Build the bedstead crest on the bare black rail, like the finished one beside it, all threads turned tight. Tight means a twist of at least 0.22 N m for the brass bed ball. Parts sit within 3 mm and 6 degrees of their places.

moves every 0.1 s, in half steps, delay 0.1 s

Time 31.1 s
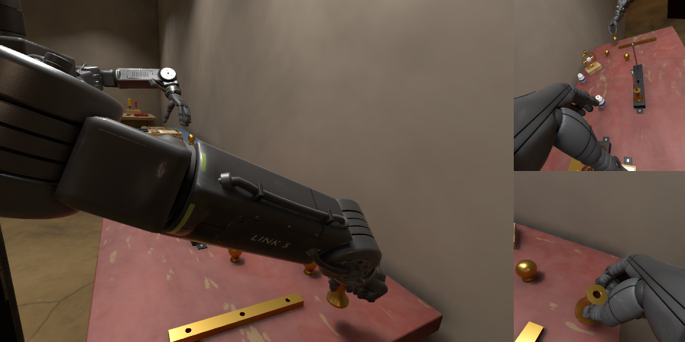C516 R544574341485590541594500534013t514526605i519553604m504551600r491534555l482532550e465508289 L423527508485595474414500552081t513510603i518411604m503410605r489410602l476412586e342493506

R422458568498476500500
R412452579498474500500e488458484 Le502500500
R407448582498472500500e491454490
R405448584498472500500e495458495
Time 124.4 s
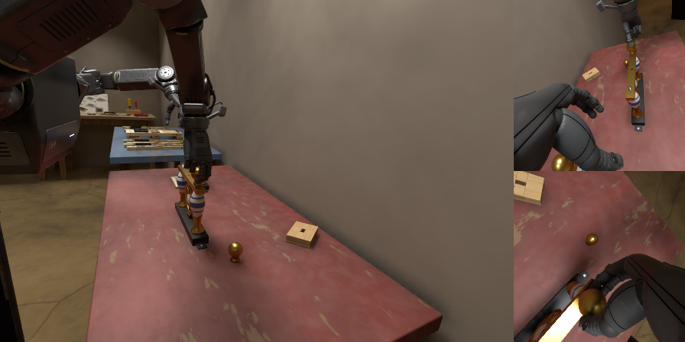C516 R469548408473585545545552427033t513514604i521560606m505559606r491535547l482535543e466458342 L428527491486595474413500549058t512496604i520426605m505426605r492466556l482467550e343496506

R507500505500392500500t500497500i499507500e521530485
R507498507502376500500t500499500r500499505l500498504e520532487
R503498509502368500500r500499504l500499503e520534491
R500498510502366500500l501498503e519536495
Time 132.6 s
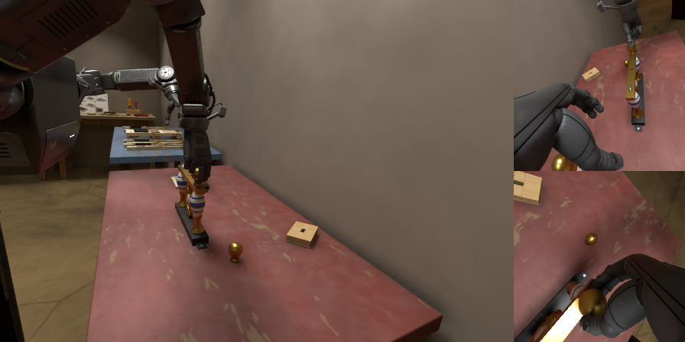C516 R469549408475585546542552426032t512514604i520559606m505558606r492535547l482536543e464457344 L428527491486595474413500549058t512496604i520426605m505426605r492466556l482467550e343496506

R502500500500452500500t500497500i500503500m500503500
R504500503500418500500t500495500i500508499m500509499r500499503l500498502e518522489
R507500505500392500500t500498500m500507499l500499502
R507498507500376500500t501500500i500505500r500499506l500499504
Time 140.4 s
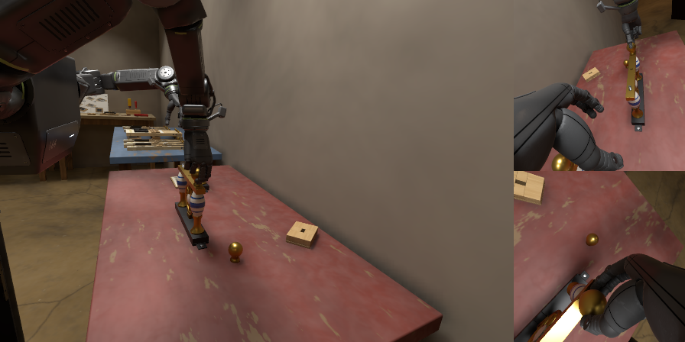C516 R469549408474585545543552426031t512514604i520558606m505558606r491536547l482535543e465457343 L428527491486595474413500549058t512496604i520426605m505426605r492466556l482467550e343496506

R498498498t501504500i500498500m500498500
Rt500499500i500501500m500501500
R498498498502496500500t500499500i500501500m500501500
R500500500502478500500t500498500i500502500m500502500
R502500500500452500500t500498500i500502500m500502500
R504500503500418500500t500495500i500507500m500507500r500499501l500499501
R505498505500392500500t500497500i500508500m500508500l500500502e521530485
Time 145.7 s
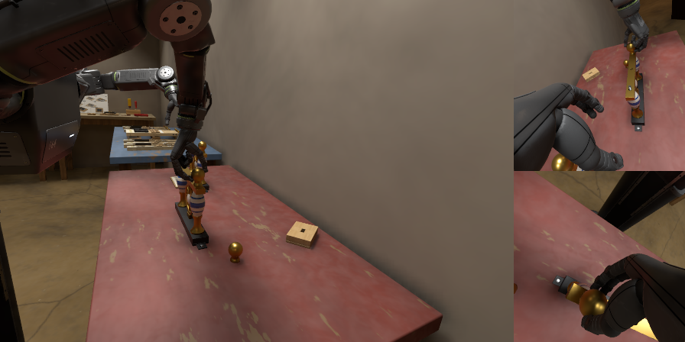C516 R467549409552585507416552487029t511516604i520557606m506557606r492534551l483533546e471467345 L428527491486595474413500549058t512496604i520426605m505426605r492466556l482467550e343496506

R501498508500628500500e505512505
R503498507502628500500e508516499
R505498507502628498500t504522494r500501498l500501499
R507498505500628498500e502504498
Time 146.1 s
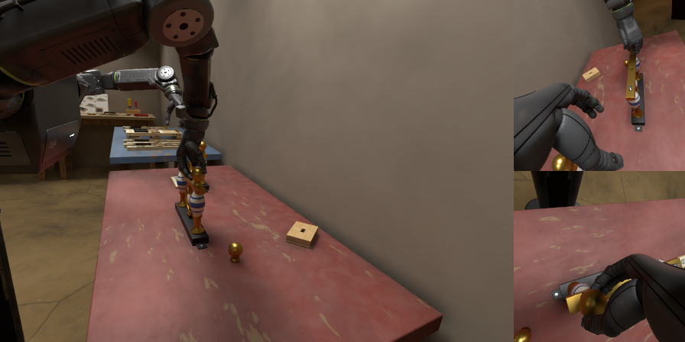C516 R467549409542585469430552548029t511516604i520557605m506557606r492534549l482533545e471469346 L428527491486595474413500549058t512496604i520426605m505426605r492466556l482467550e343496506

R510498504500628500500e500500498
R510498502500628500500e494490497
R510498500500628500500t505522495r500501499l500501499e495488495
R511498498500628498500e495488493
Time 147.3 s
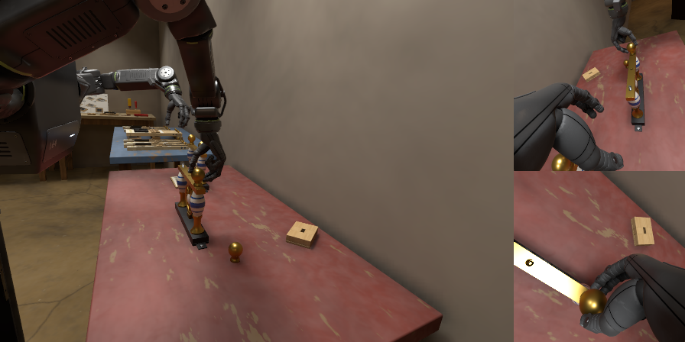C516 R469549409449585487582553522028t513516605i520557605m506557606r492536547l482535543e468462343 L428527491486595474413500549058t512496604i520426605m505426605r492466556l482467550e343496506

R497498491500552500500e501500496
hold
hold
hold
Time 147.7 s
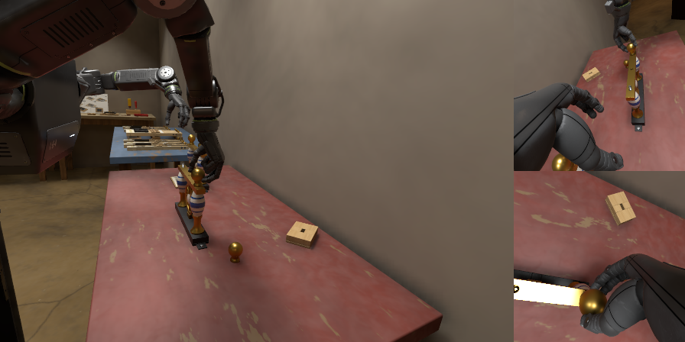C516 R469549409448585503585552497028t513516605i520557605m506557606r492536547l482535543e467461342 L428527491486595474413500549058t512496604i520426605m505426605r492466556l482467550e343496506

hold
R499498496500514500500t503525493i498486496m499486495
R497498493500530500500t504529491i498484495m499484494
R497498491500552500500t504530490m499484493e503502496
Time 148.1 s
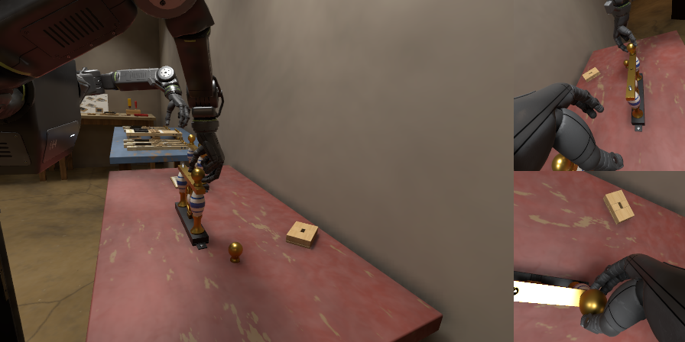C516 R469549409448585505585552493028t512516605i520557605m506557606r492536547l482535543e467461342 L428527491486595474413500549058t512496604i520426605m505426605r492466556l482467550e343496506

R496498489500566500500e501502496
R496498489500564500500
R495498491500554500500
R497498493498534500500t507530490
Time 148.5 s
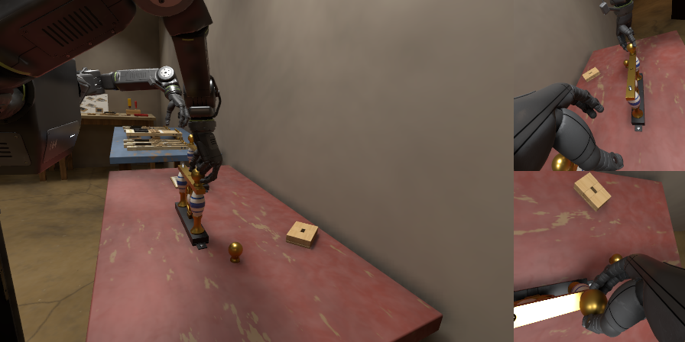C516 R469549408453585523578552465028t510517604i521556605m506557605r492536547l482535543e467460341 L428527491485595474413500549058t512496604i520426605m505426605r492466556l482467550e343496506

R497498493
hold
R497498495500502502500t509529490m498483493
hold
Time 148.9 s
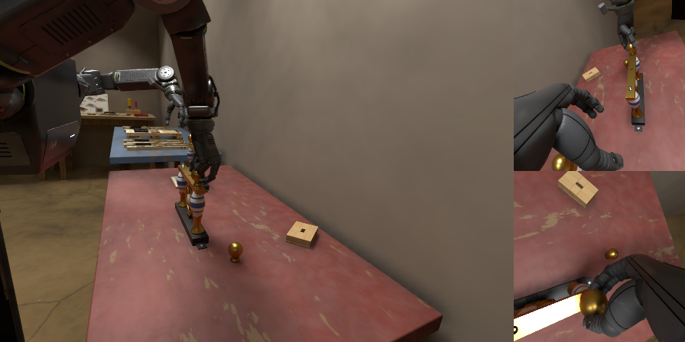C516 R469549408456585527573552456027t510517604i521556605m507557605r492536547l482535543e466459342 L428527491486595474413500549058t512496604i520426605m505426605r492466556l482467550e343496506

hold
R497498493500512500500t510529490i497484495
R497498493500524500500
R495498491500542500500
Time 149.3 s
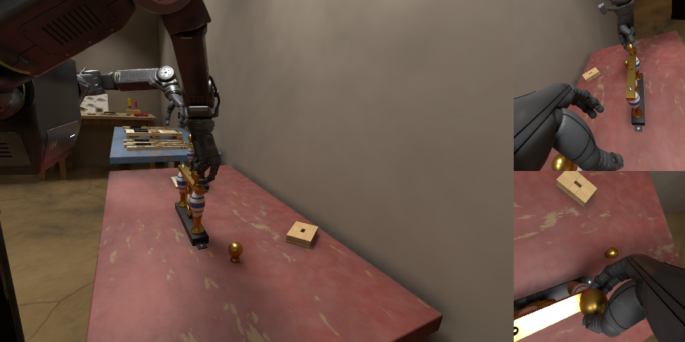C516 R469549408456585529572552454027t511517604i522556606m506557605r492536547l482535543e466460342 L428527491486595474413500549058t512496604i520426605m505426605r492466556l482467550e343496506

R495498491500554500500
R495498493500554500500e502502502
R495498493500546502500
R497498493500530502500t512529489
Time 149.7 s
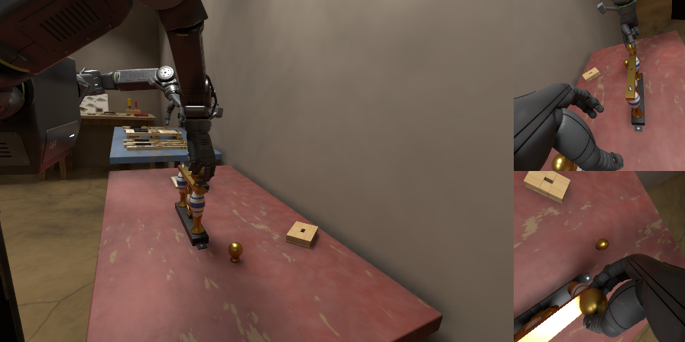C516 R469549408466585540556552436027t509518604i522556606m506557605r492536547l482535543e465458342 L428527491486595474413501549058t512496604i520426605m505426605r492466556l482467550e343496506

hold
hold
Rt514530489i495484494
hold
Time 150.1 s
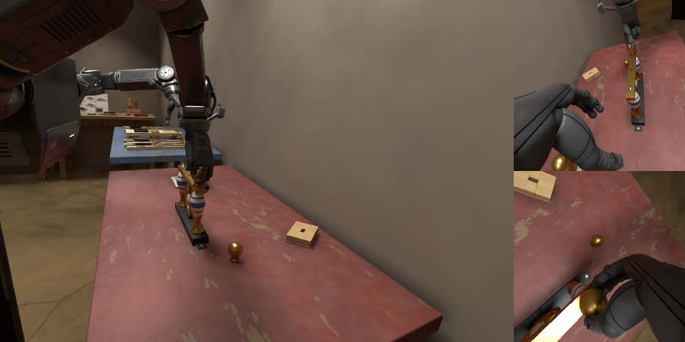C516 R469550408470585543550553431027t509518604i522556606m506557605r492536547l482535543e466459342 L428527491486595474413500549058t512496604i520426605m505426605r492466556l482467550e343496506

Rt515530489i495483494
R499498496500504500500
R497496495500512500500
R497496495500518500500
R497498495500520502500t516530489
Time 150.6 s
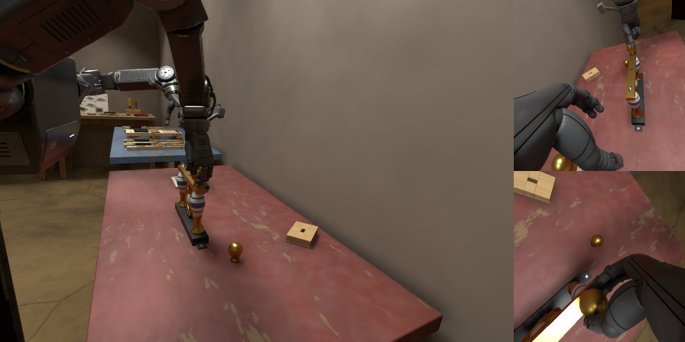C516 R469550408471585544549553430027t509517604i521556606m505557605r492536547l482535543e466458342 L428527491486595474413500549058t512496604i520426605m505426605r492466556l482467550e343496506

R497498495498518502500
hold
hold
hold
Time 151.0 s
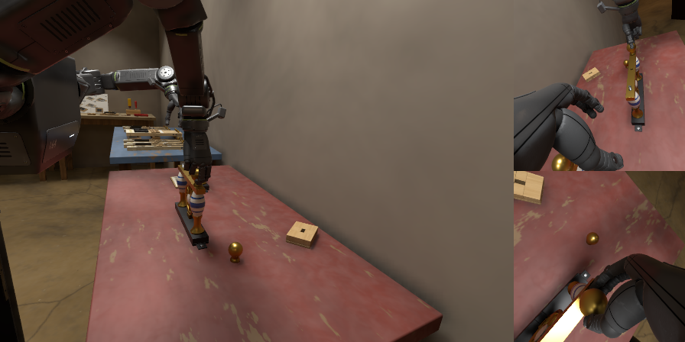C516 R469550408475585546542552426027t509517604i521556606m506557605r492536547l482535543e465458343 L428527491486595474413500549058t512496604i520426605m505426605r492466556l482467550e343496506

hold
Rt510516496i498491497m499492497 L495498507500502498500
Rt500501500i500499500m500499500 L490498521
R499496496t500499500i500501500m500501500 L484498538502502500500
Rt500499500i500502500m500502500 L479498551502502500500
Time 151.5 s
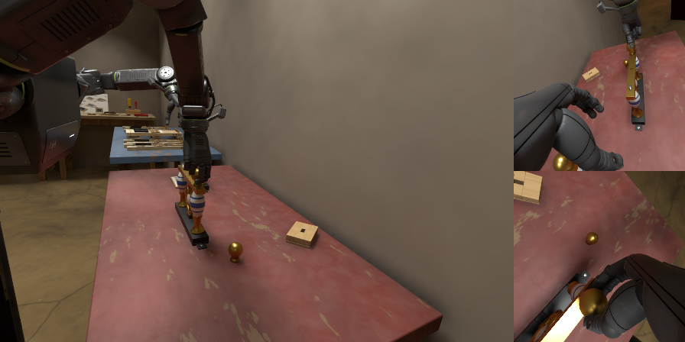C516 R469550408475585546542552426028t509517604i521557606m505557606r492536547l482535543e465458343 L428527493486595474413501550058t512496604i520426605m505426605r492466556l482467550e343496506

Rt501499500i499502500m500502500 L476498559502504500500
Rt501498500i500502500m500503500 L476498561
R498486498t503493500i499509499m500507499r500500501l500500502 L479498551e502488498
R501472496t503489500i499513499m500512499r500498505l500499503 L485498540502502500500e504478499
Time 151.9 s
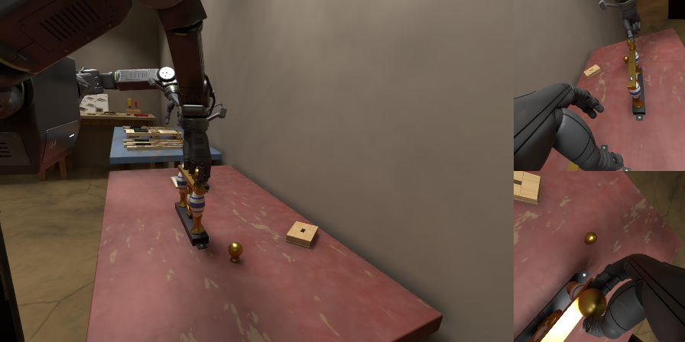C516 R469549408475585546541552425033t509514604i521560606m505560606r492536547l482535543e465458343 L424527503486596474414501552058t512496604i520426605m505426605r492466556l482467550e342495506

R512448488498490498500t503492500m500511499l501498503 L490498523e508482501
R528436478495478495500m500507500r500499503l500499504 Le506490501
R548448465487462490500t501500500i500502500r500500502
R567470452482448487500r500500502
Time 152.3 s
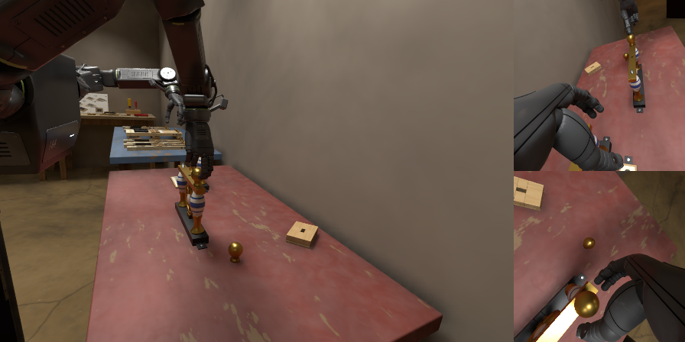C516 R471542406474586544545551427054t512505604i520572605m505572605r492534552l482533546e464455339 L422527508485596475415500552058t512496604i520426605m505426605r492466556l482467550e342492505

R578490446481438483500l500500501
R582500443481434481500r500500503l501500502
R580520442483434479500e509512471
R576542444486436477500e520530467
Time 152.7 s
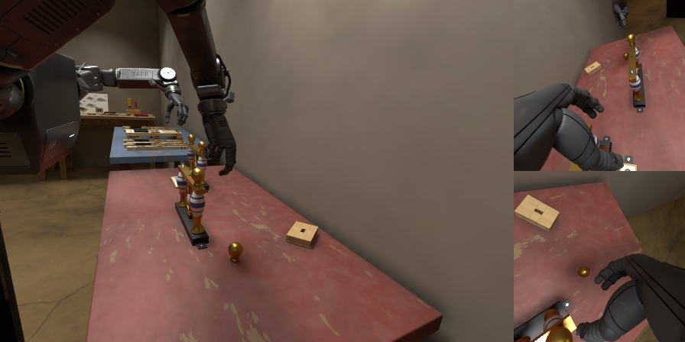C516 R483539398470592525571539442054t512506604i520573605m505572605r492534554l482533549e464456333 L423527508485596475415500552058t512496604i520426605m505426605r492466556l482467550e342492505

R565572450489444480500e539564462
R552600458493454483500e549588463
R540616468496464485500e550602470
R528618476498474488500e543604475
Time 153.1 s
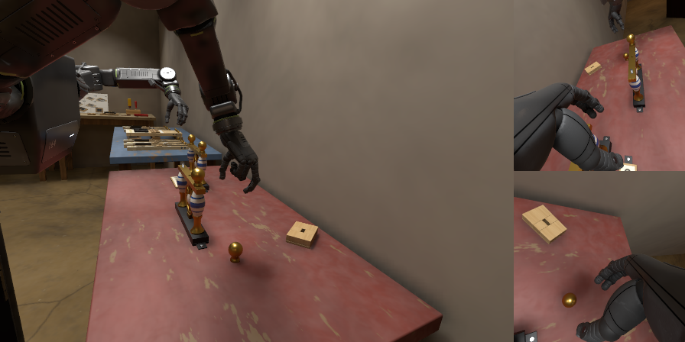C516 R495549389475596508591526467054t512506604i520573605m505572605r492534556l482533550e470465327 L422527508485596475415500552058t512496604i520426605m505426605r492466556l482467550e342492505

R517606485499482492500e535600484
R506590489501490494500
R499568494e517564497
R496550497e512554498
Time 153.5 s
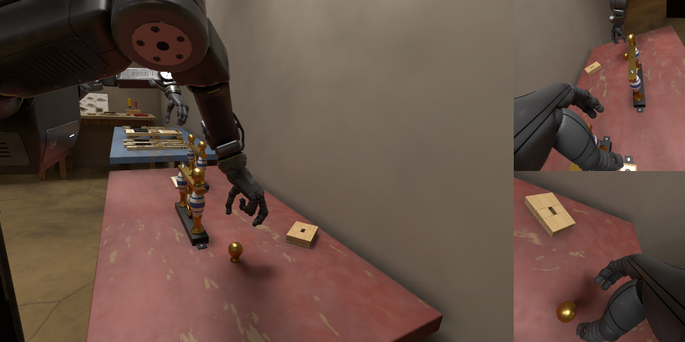C516 R500568385479598504596521479054t512506604i520573605m505572605r492534556l482533550e476481324 L423527508485596475415500552058t512496604i520426605m505426605r492466556l482467550e342492505

R496530497e508540499
hold
hold
hold
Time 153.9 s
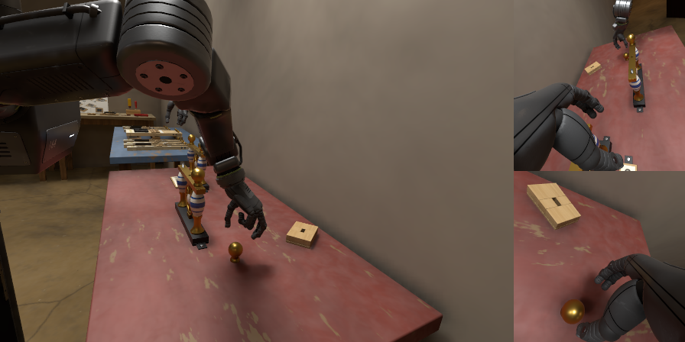C516 R499574385480598504596520480054t512506604i520573605m505572605r492534556l482533550e477488323 L423527508485596475415500552058t512496604i520426605m505426605r492466556l482467550e342492505

hold
R498508498500498500500
R496518499
R494532501
R491542503500498498500
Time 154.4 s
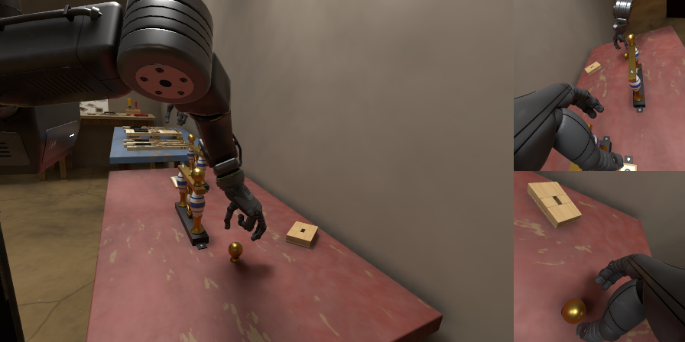C516 R499576385480598504596520480054t512506604i520573605m505572605r492534556l482533550e478489323 L422527508485596475415500552058t512496604i520426605m505426605r492466556l482467550e342492505

R489546502
R488546500
R490540500
R492532499
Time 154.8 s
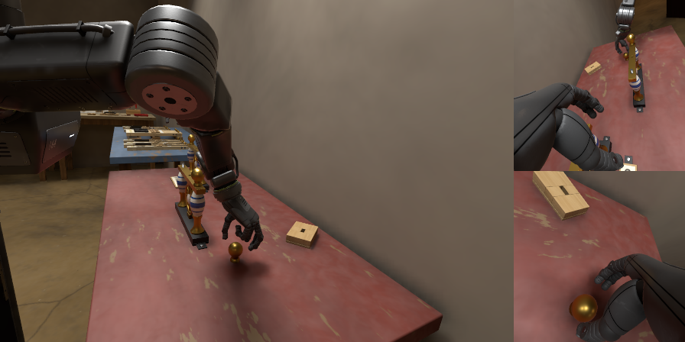C516 R498583386481598504596520481054t512506604i520573605m505572605r492534556l482533550e479493325 L422527508485596475415500552058t512496604i520426605m505426605r492466556l482467550e342492505

hold
R496508497
hold
hold
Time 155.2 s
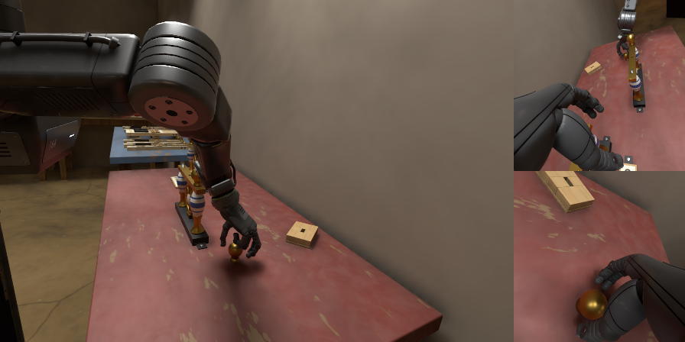C516 R497588386481598504596520481054t512506604i520573605m505572605r492534556l482533550e479496326 L422527508485596475415500552058t512496604i520426605m505426605r492466556l482467550e342492505

hold
Rt500510500i498495500m498496500
Ri500498501m498498501
Rt500509500i501494500m498495499
Rt500505500i501494500m499495499
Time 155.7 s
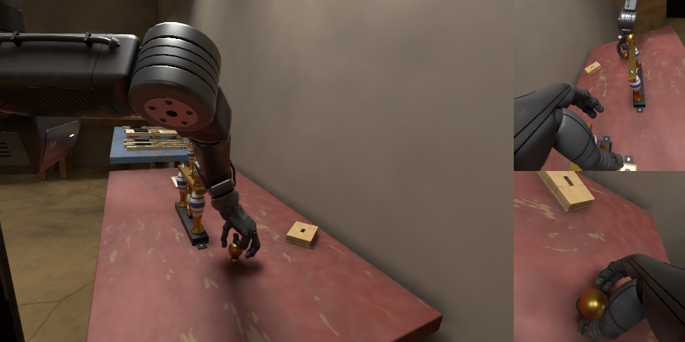C516 R497588386481598504596520481045t512512604i519570605m504570605r492534556l482533550e479496326 L422527508485596475415500552058t512496604i520426605m505426605r492466556l482467550e342492505

Rm499495499
Ri499495500m500495499
Rt500502500i499495499m500495498
Rt500504500i499495499m500495498
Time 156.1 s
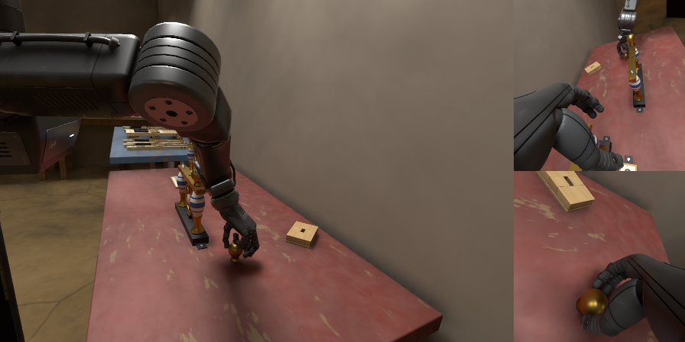C516 R497588386481598504596520481036t512516604i520564605m503565604r492534556l482533550e479496326 L422527508485596475415500552058t512496604i520426605m505426605r492466556l482467550e342492505

Rt501506500i500495499m500495498
Rt501507500i500495499m500495498
Ri500495499m500495498
hold
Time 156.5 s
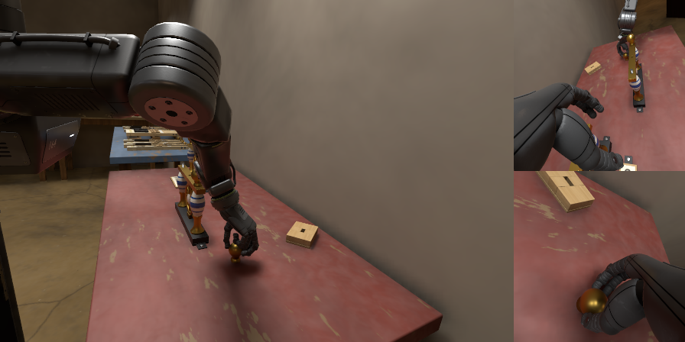C516 R497588386481598504596520481030t513518605i520560605m503560602r492534556l482533550e479496326 L422527508485596475415500552058t512496604i520426605m505426605r492466556l482467550e342492505

Rt500505499m501495498
Rt500504499
Rt499503498
hold
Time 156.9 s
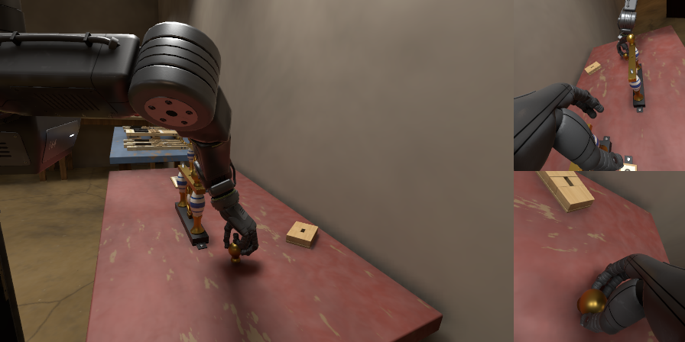C516 R497588386481598504596520481029t513517605i520559604m503558601r492534556l482533550e479496326 L422527508485596475415500552058t512496604i520426605m505426605r492466556l482467550e342492505

hold
R500500498
hold
hold
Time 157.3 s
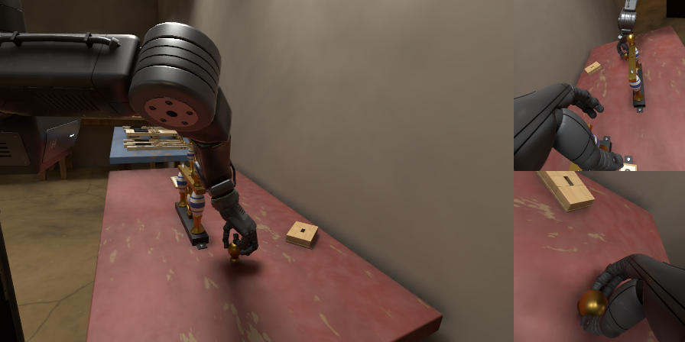C516 R497588386481598504596520481030t512515604i519558604m504557601r492534556l482533550e479496326 L422527508485596475415500552058t512496604i520426605m505426605r492466556l482467550e342492505

hold
R498488498
R498474498
R498452498
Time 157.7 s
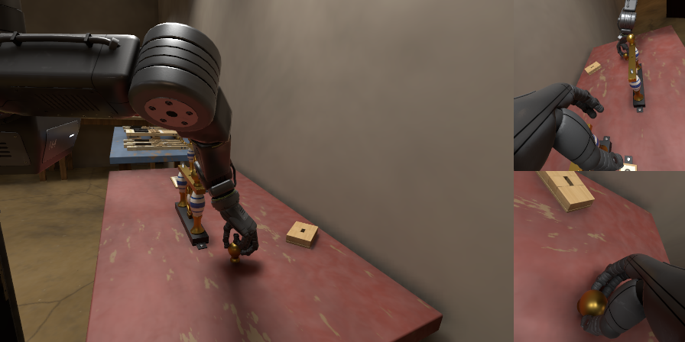C516 R497587386481598504596520481030t512515604i519558604m504557601r492534556l482533550e479496326 L422527508485596475415500552058t512496604i520426605m505426605r492466556l482467550e342492505

R498438498
R498440498
R498452498
R498472498
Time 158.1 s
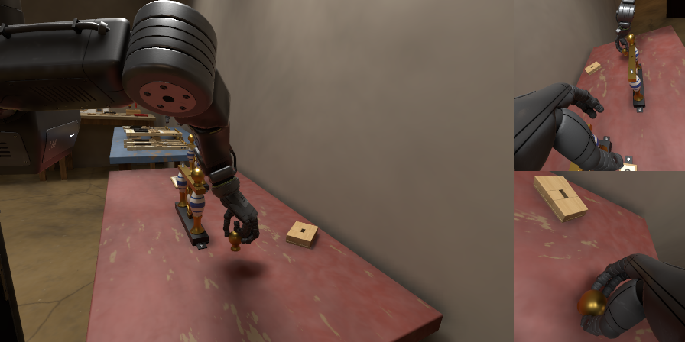C516 R497579386481598504596519481030t512515604i519558604m504557601r492534556l482533550e478491324 L422527508485596475415500552058t512496604i520426605m505426605r492466556l482467550e342492505

R498486498
hold
hold
hold
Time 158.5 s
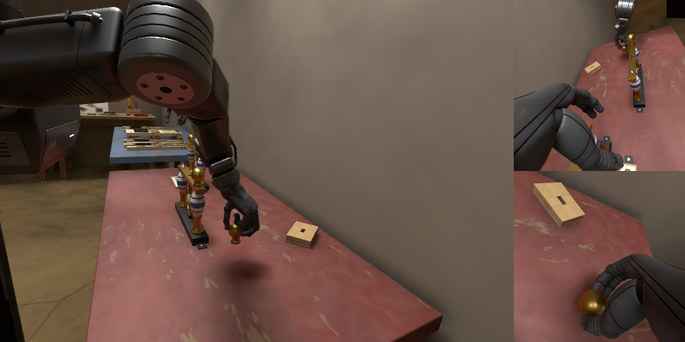C516 R497575386481598504596520481030t512515604i519558604m504557601r492534556l482533550e478490323 L423527508485596475415500552058t512496604i520426605m505426605r492466556l482467550e342492505

R496486501500498500500
R493470507500494500500
R485440516500488500500
R478414525500482500500
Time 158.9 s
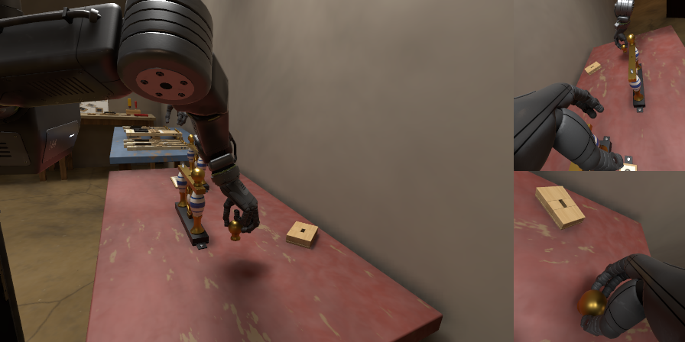C516 R496572387481598503597520483030t512515604i519558604m504557601r492534556l482533550e478489322 L423527508485596475415500552058t512496604i520426605m505426605r492466556l482467550e342492505

R472390532502476500500e484438497
R470378536502474502500e480428501
R467372539502472502500e470410509
R465372543502470502500e467414513
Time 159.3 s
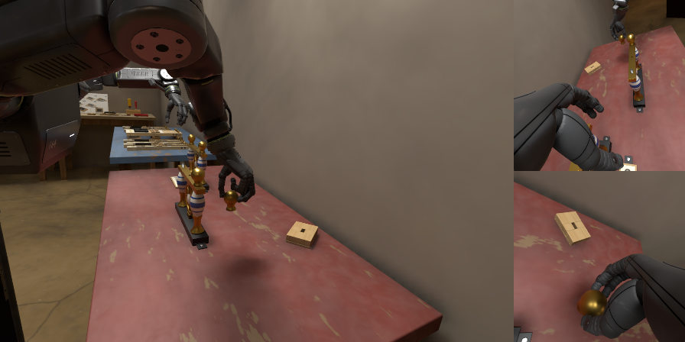C516 R492554393480598501598520496030t512515604i519558604m504557601r492534556l482533550e475479322 L422527508485596475415500552058t512496604i520426605m505426605r492466556l482467550e342492505

R457380552502464502500
R449392563502456502500e471438528
R439418577502446502500e476448545
R428446591502436502500e484464558
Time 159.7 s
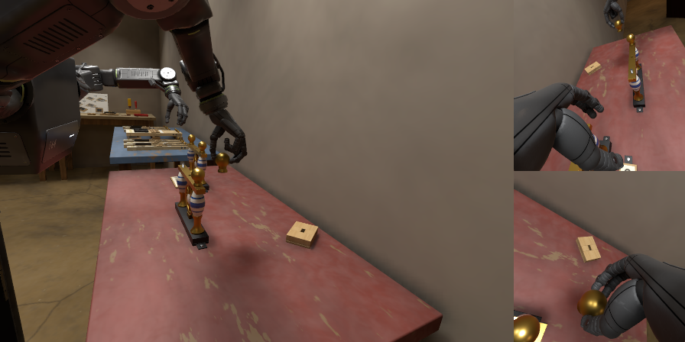C516 R485534402479598497596521519030t512515604i519558604m504557601r492534556l482533550e470466325 L422527508485596475415500552058t512496604i520426605m505426605r492466556l482467550e342492505

R423472601502430502500e497488568
R420488602502428502500e510516573
R420498602503426505500
R418502602503426505500
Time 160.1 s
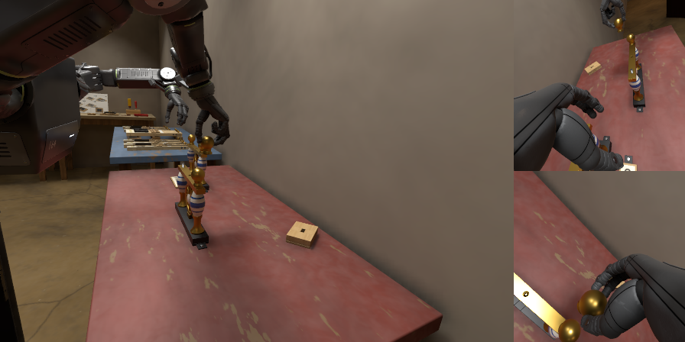C516 R472529419481598489580522555030t512515604i519558604m504557601r492534556l482533550e468462335 L422527508485596475415500552058t512496604i520426605m505426605r492466556l482467550e342492505

R418506604503426505500
R416512606501426504500
R416522606501428504500e495546603
R419532600501432504500e489552604
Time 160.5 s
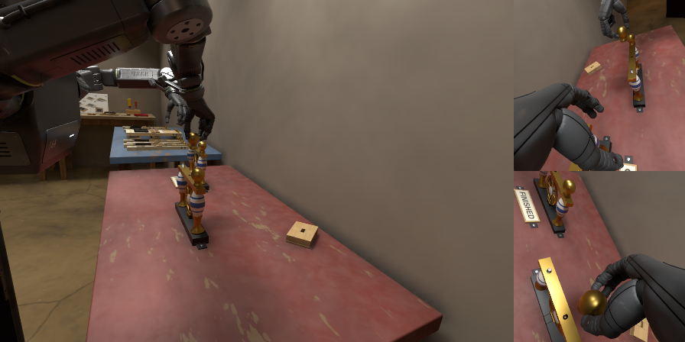C516 R458530437485597481548524584030t512515604i519558604m504557601r492534556l482533550e470468350 L422527508485596475415500552058t512496604i520426605m505426605r492466556l482467550e342492505

R434546580501446504500e492562588
R454554557502460502500e499574565
R473554530e508576538
R488548512502490500500e511568520
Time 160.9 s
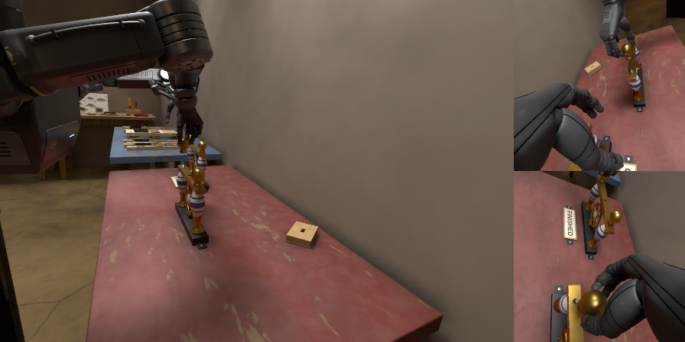C516 R448538451490597477520525595030t512515604i519558604m504557601r492534556l482533550e469477366 L422527509485596475415500552058t512496604i520426605m505426605r492466556l482467550e342492505

R496530501e509546508
hold
R498504498502500500500
hold
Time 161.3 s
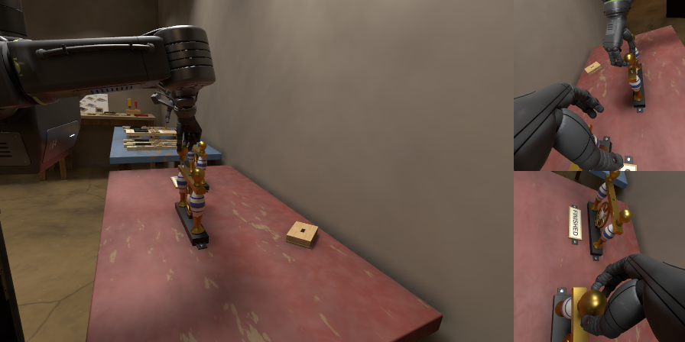C516 R447543452490597477517524595030t512515604i519558604m504557601r492534556l482533550e470486368 L423527508485596475415500552058t512496604i520426605m505426605r492466556l482467550e342492505

R498498498
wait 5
R500502498
R502508498e504524503
R502512498e503528505
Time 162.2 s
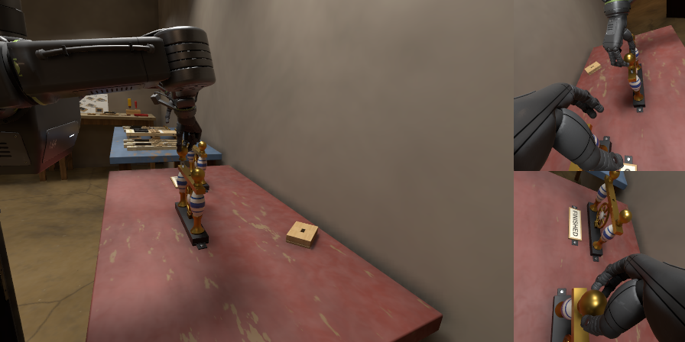C516 R447543452490597478517524596030t512515604i519558604m504557601r492534556l482533550e470486368 L422527508485596475415500552058t512496604i520426605m505426605r492466556l482467550e342492505

R500514498e503530505
R501514496e504528503
R498510498e504528501
R498506498
